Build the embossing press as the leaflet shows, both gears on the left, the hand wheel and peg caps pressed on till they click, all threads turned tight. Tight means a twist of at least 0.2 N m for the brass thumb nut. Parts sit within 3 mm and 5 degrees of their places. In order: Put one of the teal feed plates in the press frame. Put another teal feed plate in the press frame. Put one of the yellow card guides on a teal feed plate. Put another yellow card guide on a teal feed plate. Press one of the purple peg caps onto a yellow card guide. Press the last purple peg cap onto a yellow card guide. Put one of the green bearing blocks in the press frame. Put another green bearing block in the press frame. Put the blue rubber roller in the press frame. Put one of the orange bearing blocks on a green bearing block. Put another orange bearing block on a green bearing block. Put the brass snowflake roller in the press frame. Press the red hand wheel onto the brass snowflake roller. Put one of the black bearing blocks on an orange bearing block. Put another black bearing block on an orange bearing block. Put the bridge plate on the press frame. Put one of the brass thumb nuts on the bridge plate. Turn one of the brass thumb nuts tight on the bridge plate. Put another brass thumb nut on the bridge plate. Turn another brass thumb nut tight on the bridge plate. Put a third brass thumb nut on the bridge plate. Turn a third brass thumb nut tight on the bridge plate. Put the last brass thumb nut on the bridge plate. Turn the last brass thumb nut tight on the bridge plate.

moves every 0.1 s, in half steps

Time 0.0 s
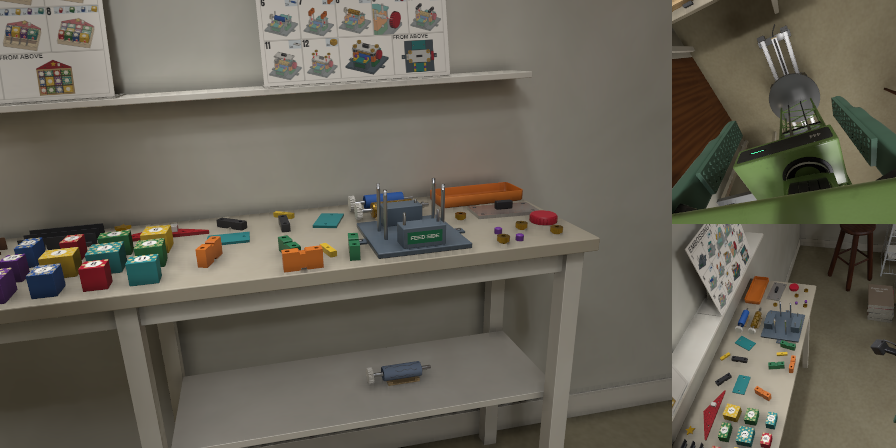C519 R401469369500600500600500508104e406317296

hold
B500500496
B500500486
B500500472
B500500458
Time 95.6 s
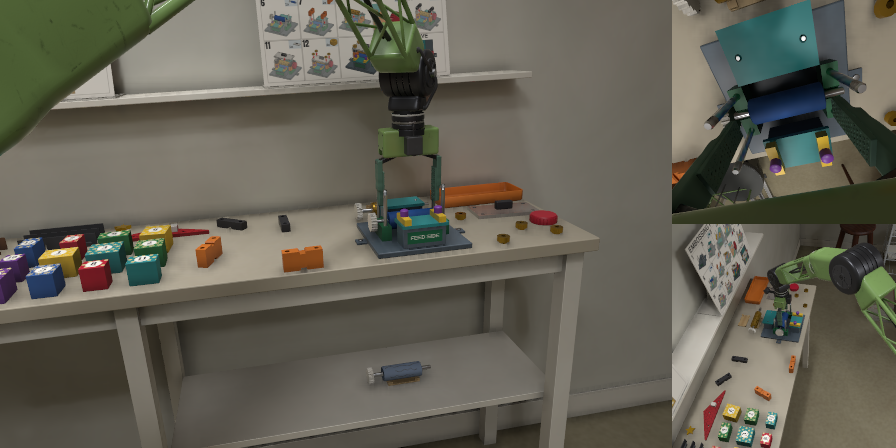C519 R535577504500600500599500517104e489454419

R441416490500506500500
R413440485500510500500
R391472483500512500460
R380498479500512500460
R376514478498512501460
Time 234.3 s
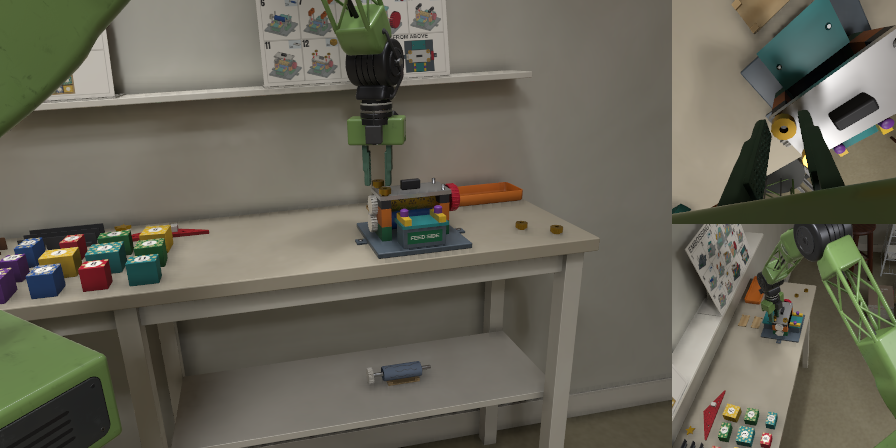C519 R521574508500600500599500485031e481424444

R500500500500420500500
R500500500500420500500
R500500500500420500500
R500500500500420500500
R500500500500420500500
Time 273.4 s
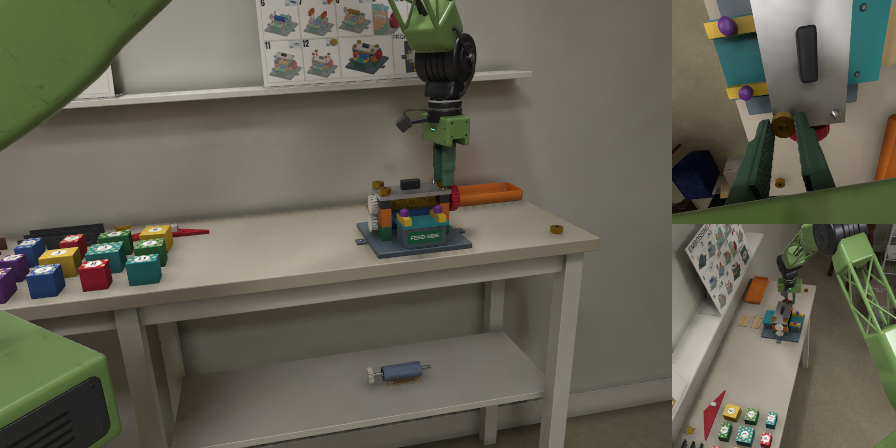C519 R553574500500600500471500596023e499431437

hold
R499500498500534500500
R499500498500568500500
R499500498500582500500
R500500500500582500500
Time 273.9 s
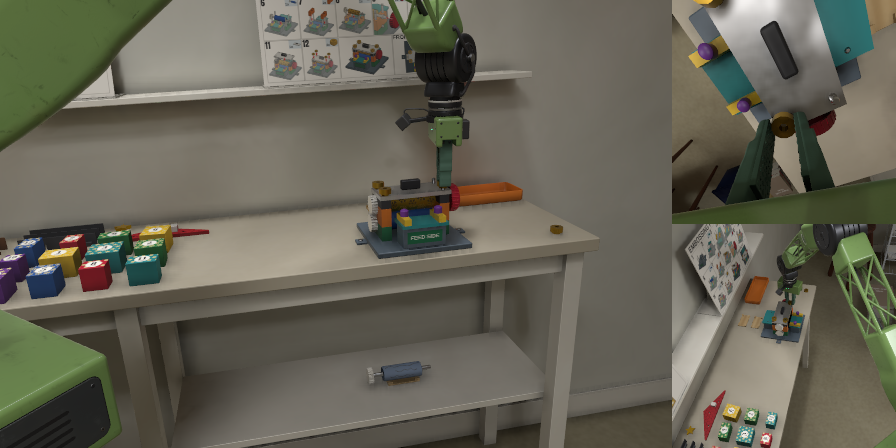C519 R553574500500600500511500599023e499431437

R498500501500582500500
R498500501500582500500
R498500501500582500500
R500500500500582500500
R500500500500582500500
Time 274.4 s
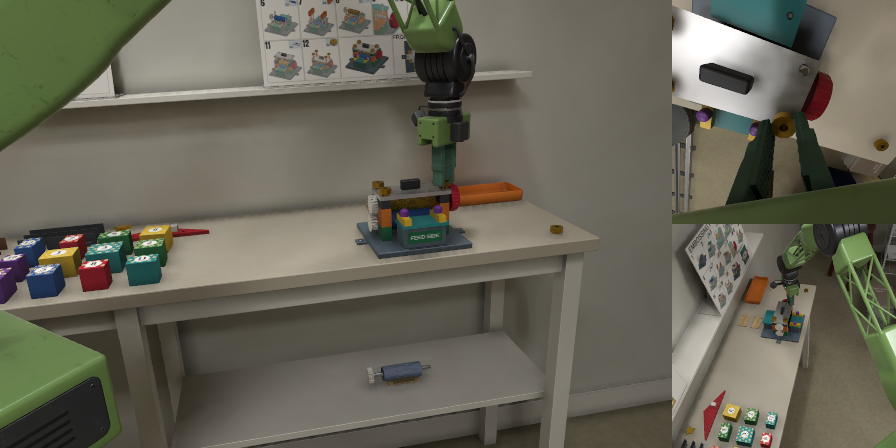C519 R553574500500600500577500564023e499431437

R500500503500582500500
R500500503500582500500
R501500502500580500500
R501500502500580500500
R501500502500582500500
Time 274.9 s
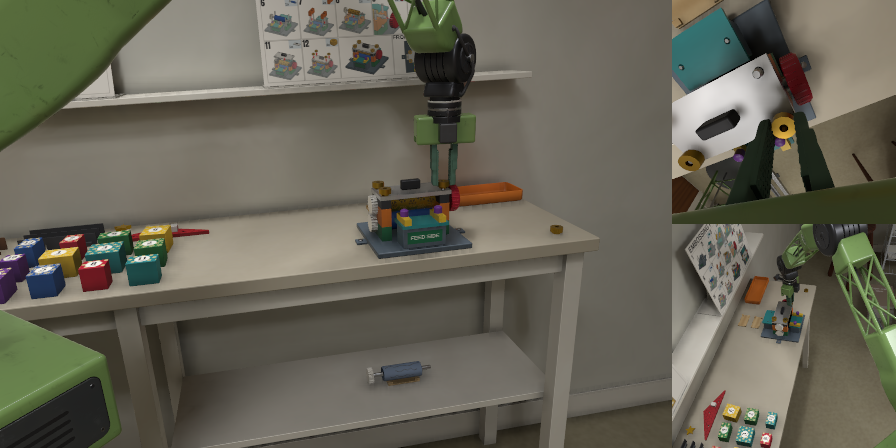C519 R553574500500600500600500492022e499431437

R501500502500582500500
R501500502500582500500
R501500502500582500500
R501500502500582500500
R501500502500580500500
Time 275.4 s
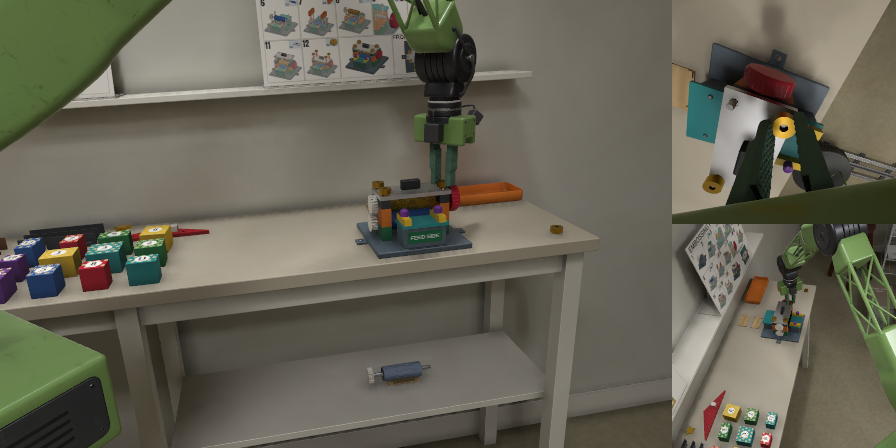C519 R553574500499600500566500424022e499431437

R501500502499580498500
R503500500499582498500
R503500500500582500500
R503500500500582500500
R503500500499582498500
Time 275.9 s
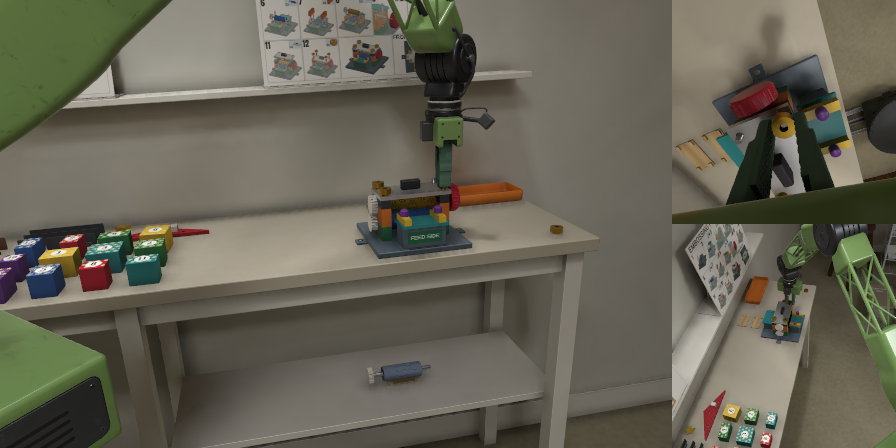C519 R553574500499600500495500400022e499431437

R503500500499580498500
R503500500500580500500
R503500500500582500500
R502500499499582498500
R502500499499582498500
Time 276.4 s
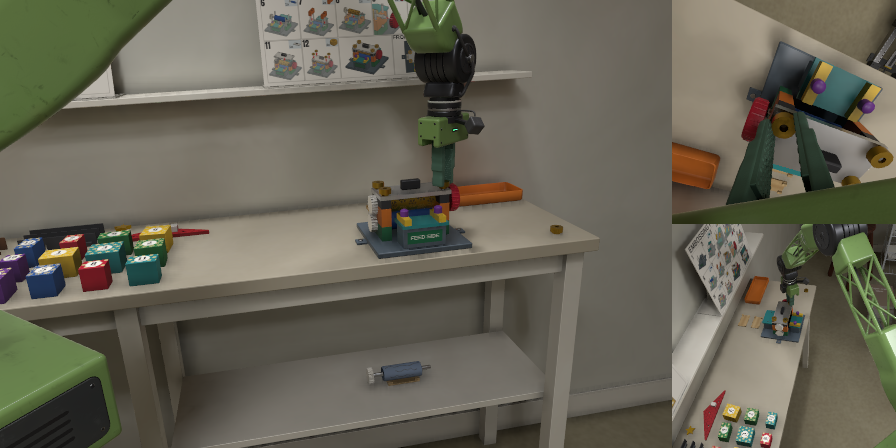C519 R553574501500600500427500432022e499431437

R502500499500582500500
R502500499500580500500
R502500499499580498500
R502500499499582498500
R502500499500582500500
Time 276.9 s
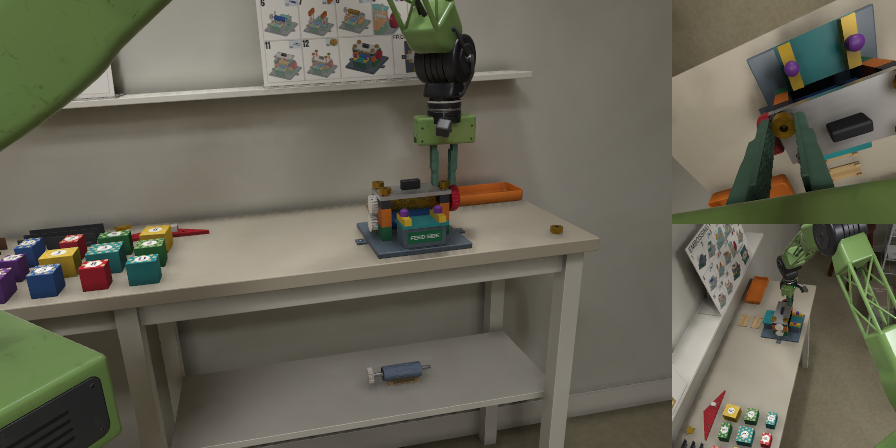C519 R553574501500600500400500502022e499431437

R502500499500582500500
R502500499499568498510
R502500499500536500509
R500500500500510500500
hold
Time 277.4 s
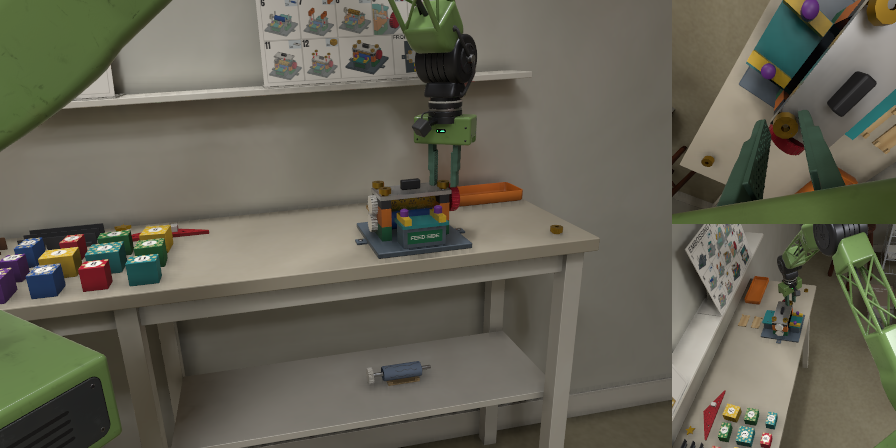C519 R553574500500600500412500548031e499431437

hold
hold
R500500500500466500500
R500500500500432500500
R500502500500418500500
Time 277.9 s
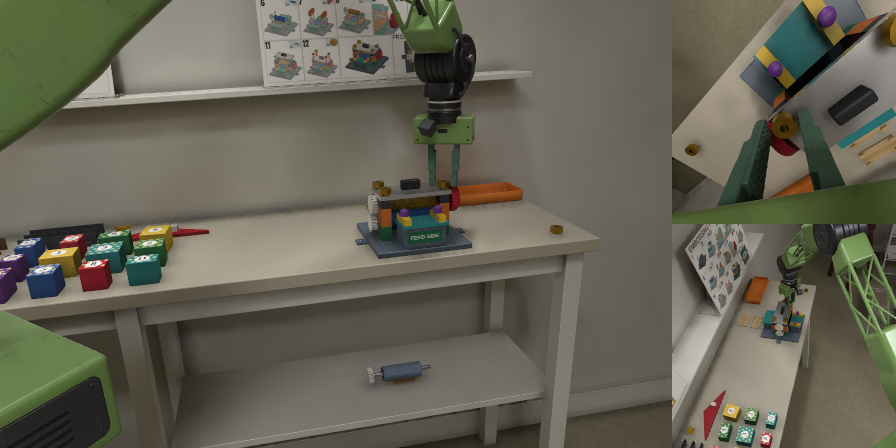C519 R553574500500600500403500524031e499431437

R499502498500418500500
R500500500500420500500
R500498500500420500500
R500500500500420500500
R500500500500420500500
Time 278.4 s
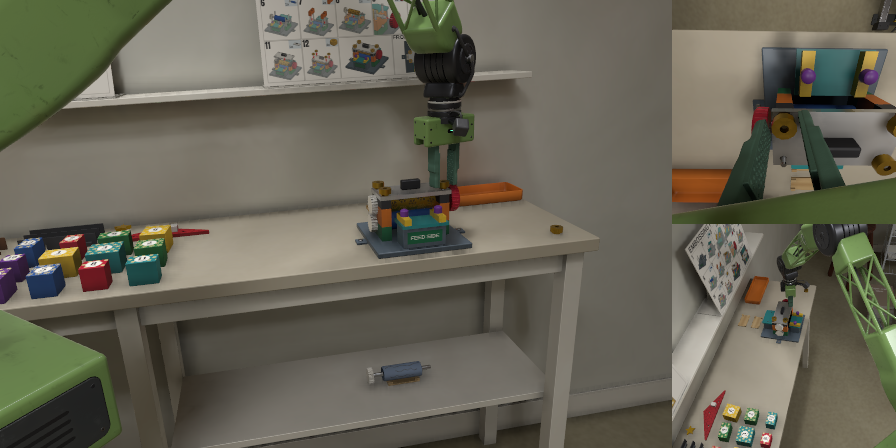C519 R553574500500600500413500450031e499431437

R500500500500422500500
R500500500500422500500
R500500500500420500500
R500500500500420500500
R500500500500420500500
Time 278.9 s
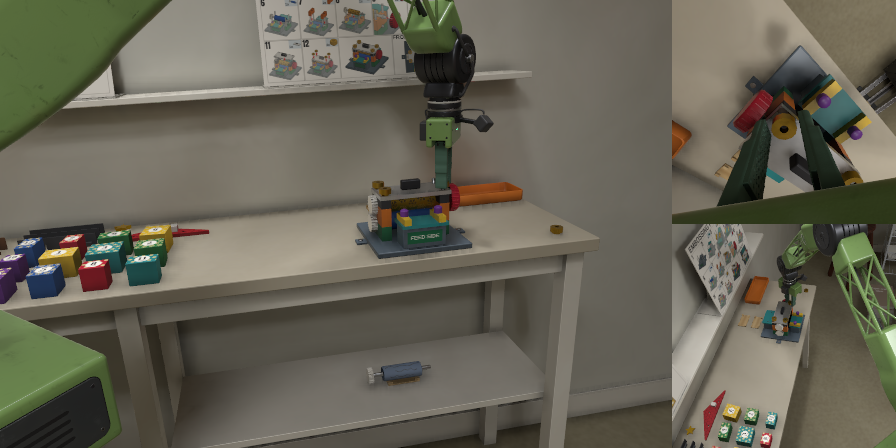C519 R553574500500600500471500404031e499431437

R500500500500420500500
R500500500500420500500
R500500500500420500500
R500500500500420500500
R500500500500420500500
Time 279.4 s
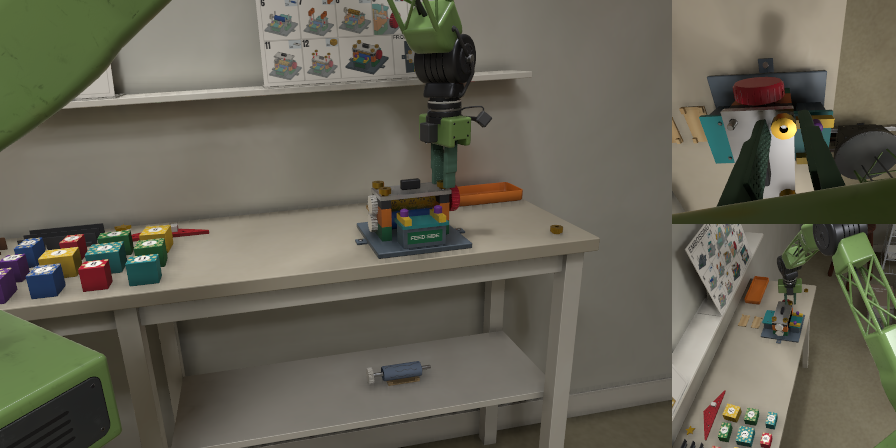C519 R553574500500600500545500411031e499431437

R500500500500422500500
R500500500500422500500
R500500500500420500500
R500500500500420500500
R500500500500420500500
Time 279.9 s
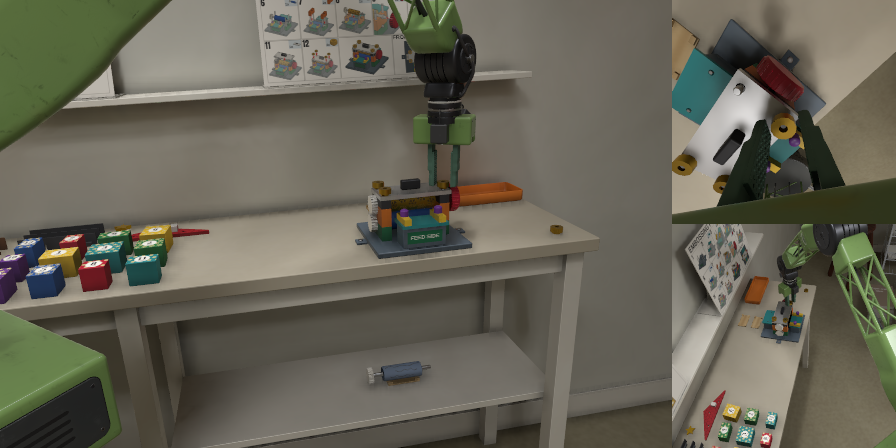C519 R553574500500600500594500465031e499431437

R500500500500420500500
R500500500500420500500
R500500500500420500500
R500500500500420500500
R500500500500422500500
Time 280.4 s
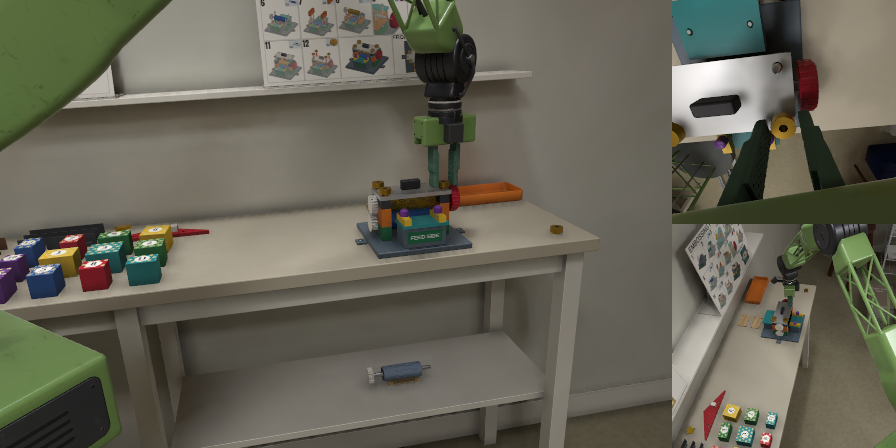C519 R553574500500600500592500539031e499431437

R500500500500422500500
R500500500500420500500
R498500501500420500500
R498500501500420500500
R500500500500420500500
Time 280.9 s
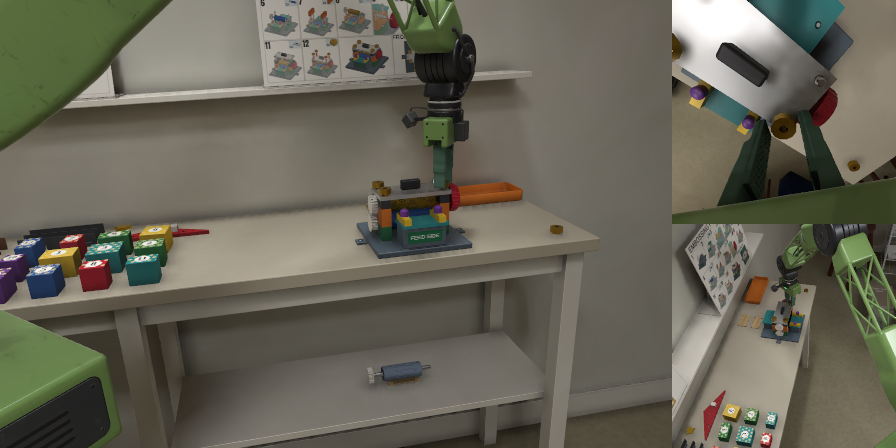C519 R553574501500600500540500591031e499431437

R502500499500420500500
R500500500500420500500
R500500500500422500469
R500500500500446500500
R500500500500476500500
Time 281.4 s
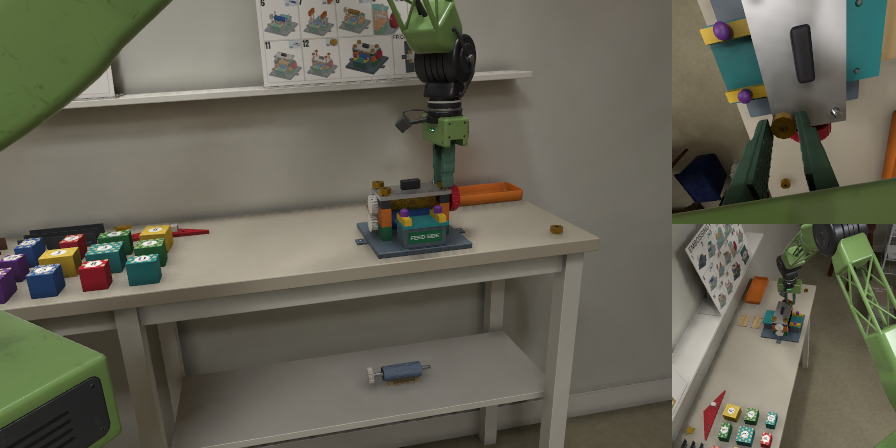C519 R553574500500600499474500596024e499431437

hold
hold
hold
R500500500500536500500
R500500500500570500500
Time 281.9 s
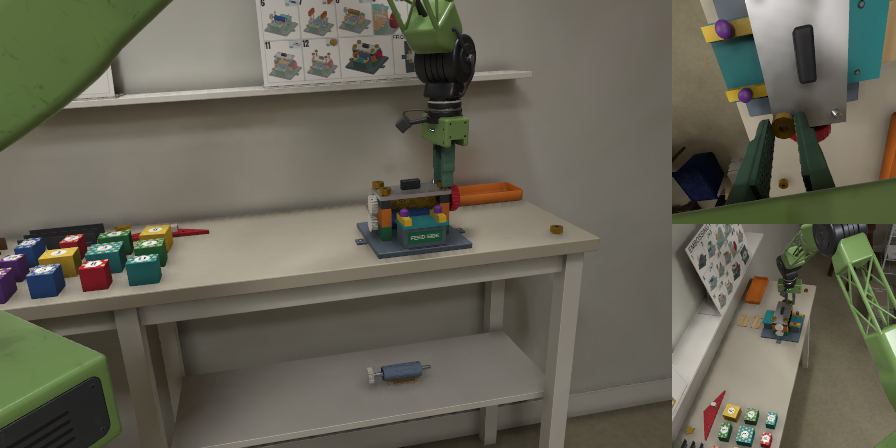C519 R553574500500600499481500598023e499431437

R500500500500580500500
R500500500500580500500
R500500500500582500500
R500500500500582500500
R500500500500582500500
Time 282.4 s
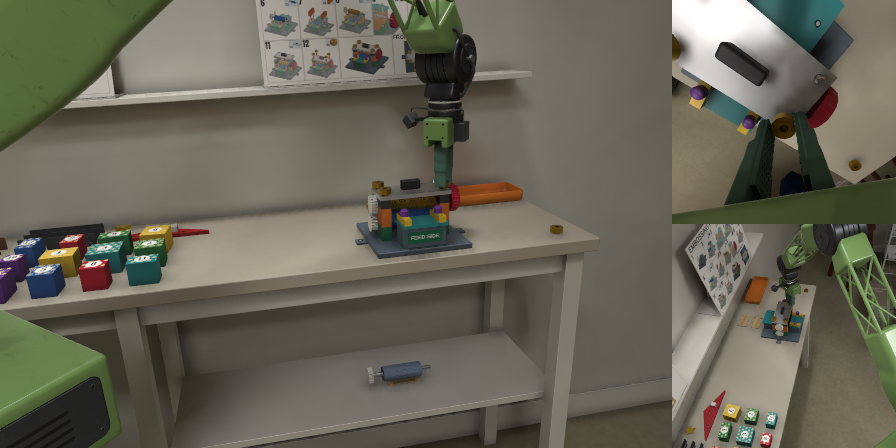C519 R553574500500600500555500584023e499431437

R500500500500582500500
R500500500500580500500
R500500500499580498500
R500500500499582498500
R498500501500582500500
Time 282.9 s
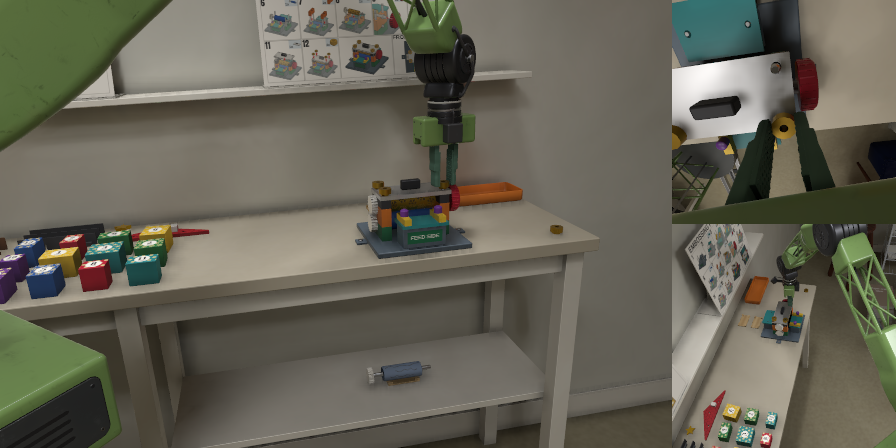C519 R553574500500600500598500522023e499431437

R500500500500582500500
R500500500500582500500
R500500500500580500500
R500500500500580500500
R501500502500582500500
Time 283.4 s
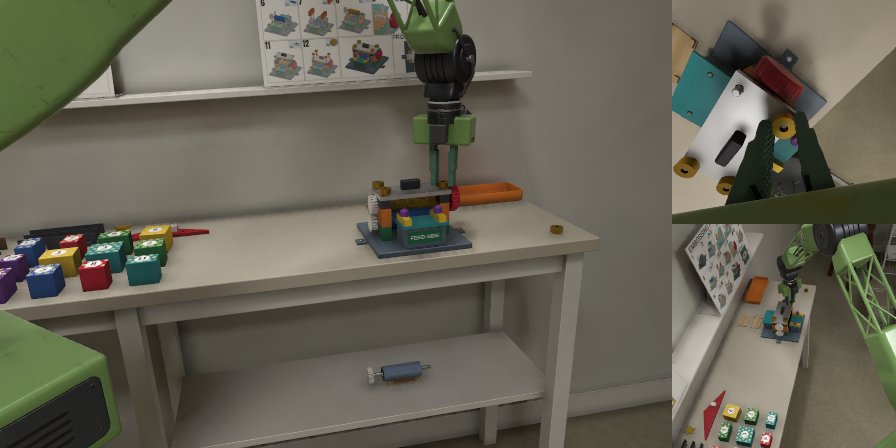C519 R553574500500600500586500448023e499431437

R501500502500582500500
R501500502500582500500
R501500502499582498500
R500500500499580498500
R500500500500580500500
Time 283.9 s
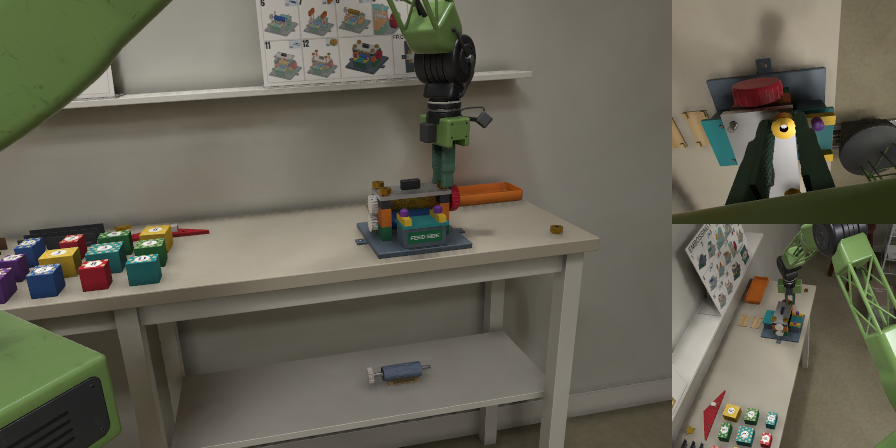C519 R553574500500600500525500403023e499431437

R500500500500582500500
R500500500500582500500
R500500500500582500500
R500500500500582500500
R500500500500580500500
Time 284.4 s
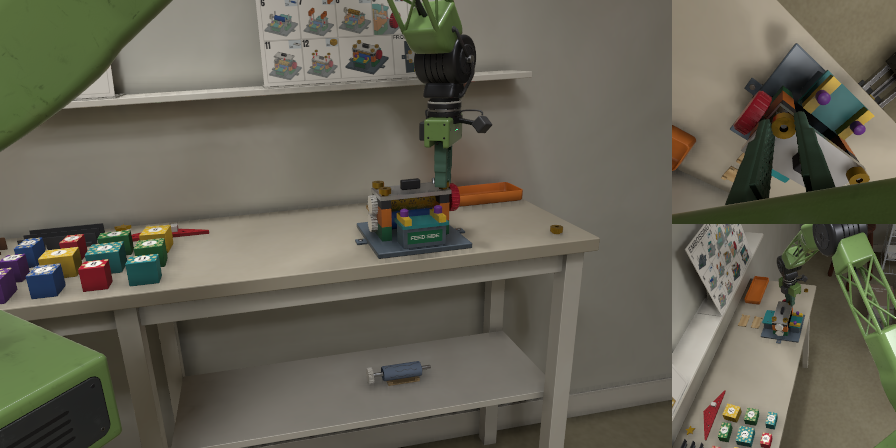C519 R553574500500600500450500413023e499431437

R500500500500580500500
R500500500500582500500
R500500500500582500500
R500500500500582500500
R500500500500582500500
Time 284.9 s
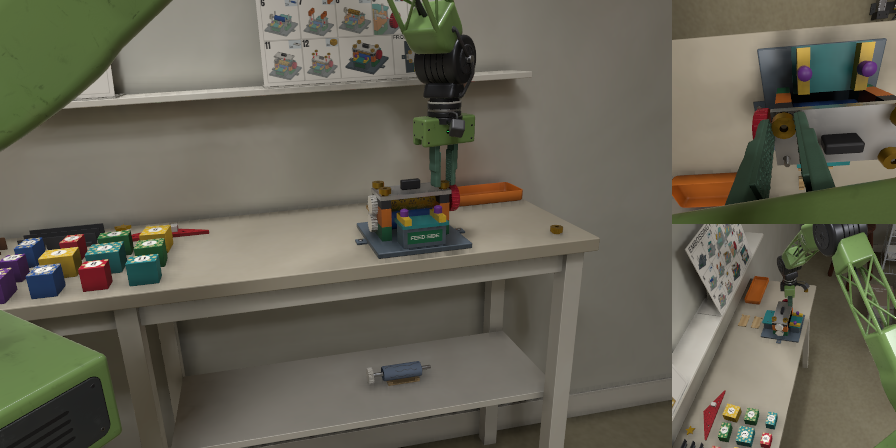C519 R553575500500600500404500472023e499431437

R500500500500580500500
R500500500498580501500
R500500500498582501500
R500500500500570500510
R500500500500536500508
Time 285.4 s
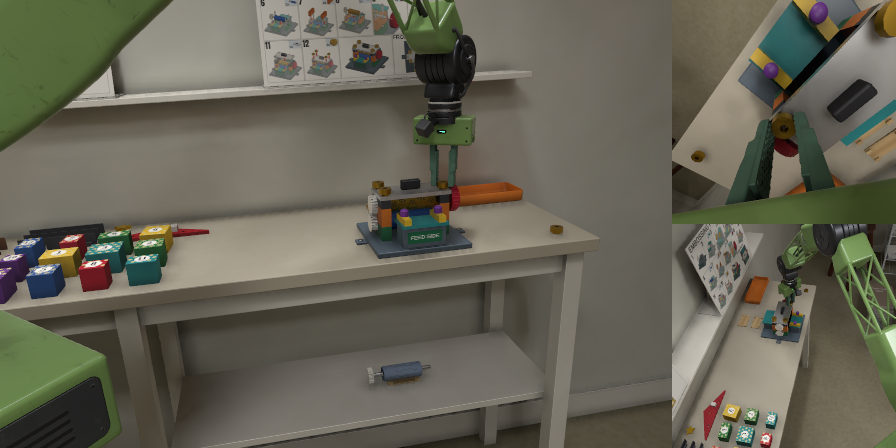C519 R553575500500600500410500544024e499431437

R500500500500510500500
hold
hold
hold
R500500500500466500500
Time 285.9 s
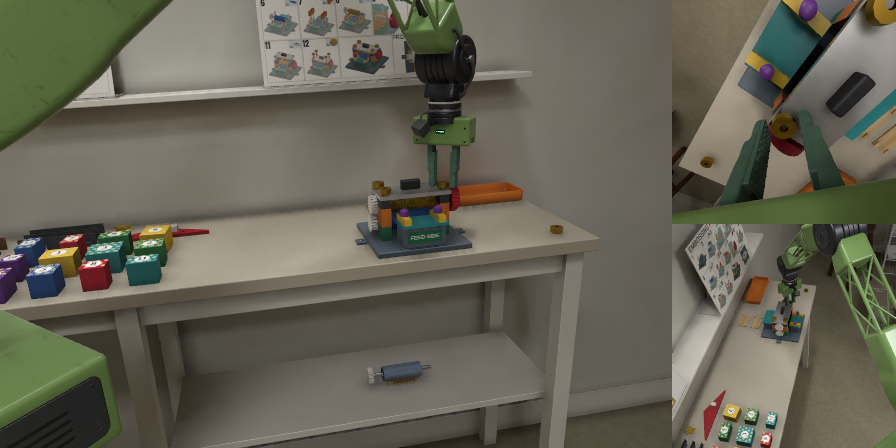C519 R553575500500600500411500545031e499431437

R500500500500432500500
R500500500500420500500
R500500500500420500500
R500500500500420500500
R500500500500420500500
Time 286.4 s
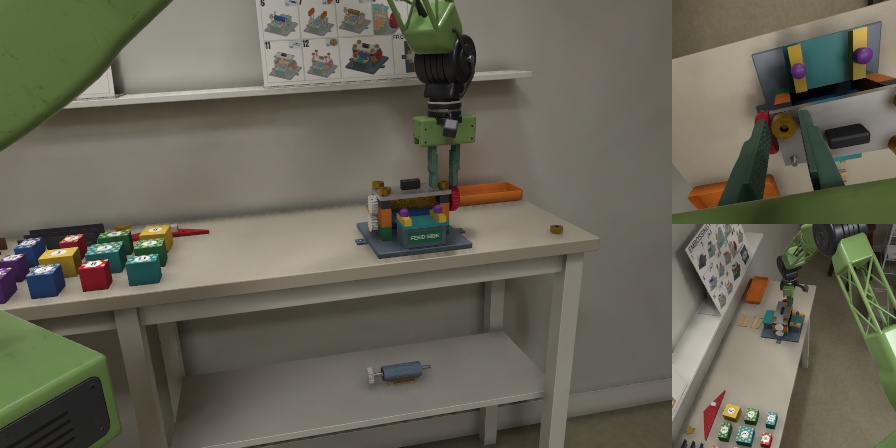C519 R553575500500600500404500472031e499431437

R500500500500420500500
R500500500500420500500
R500500500500422500500
R500500500500422500500
R500500500500420500500
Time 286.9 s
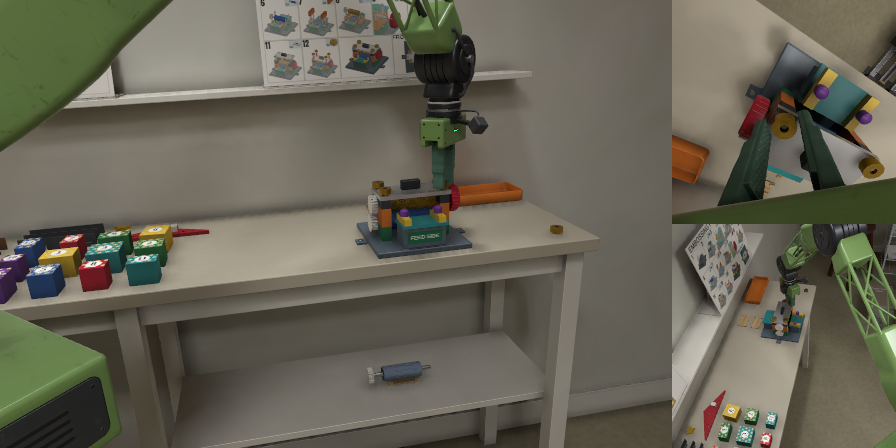C519 R553575500500600500449500414031e499431437

R500500500501420502500
R500500500501420502500
R500500500500420500500
R500500500500420500500
R500500500500420500500
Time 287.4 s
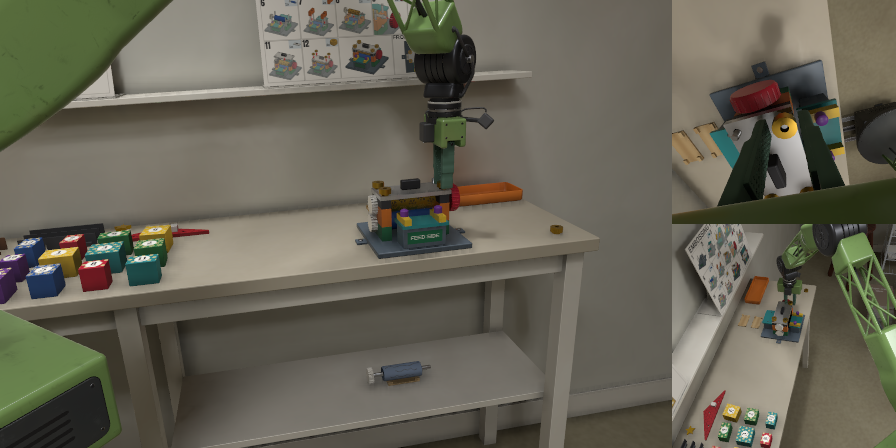C519 R553575500500600500522500402031e499431437

R500502500500420500500
R500500500500420500500
R500500500500422500500
R500500500500422500500
R500500500500420500500
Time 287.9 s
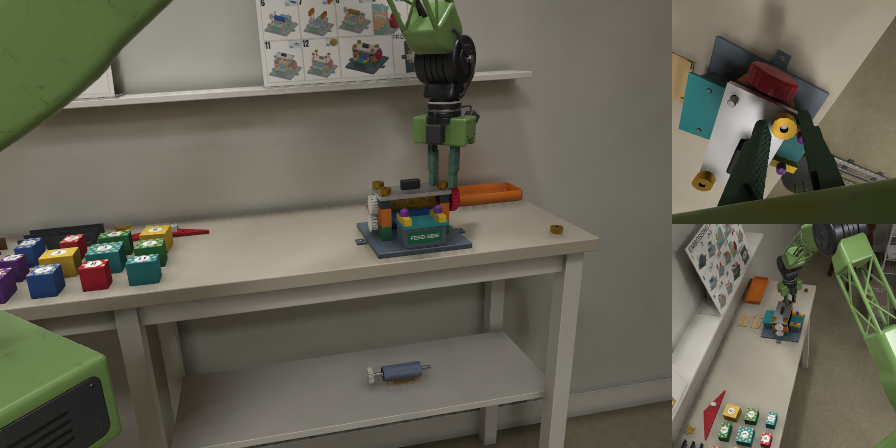C519 R553575500500600500583500444031e499431437

R500500500500420500500
R499500498500420500500
R500500500500420500500
R500500500500420500500
R500500500500420500500
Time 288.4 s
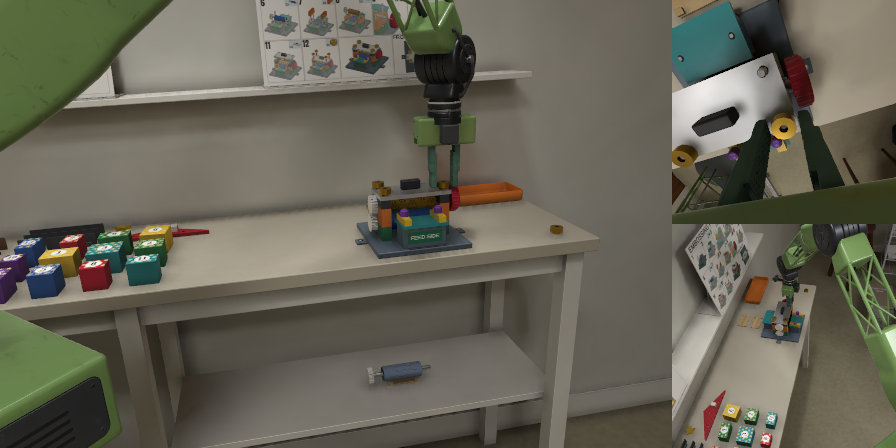C519 R553575500500600500599500516031e499431437

R500500500500420500500
R500500500500422500500
R500500500500422500500
R500500500500420500500
R500500500500420500500
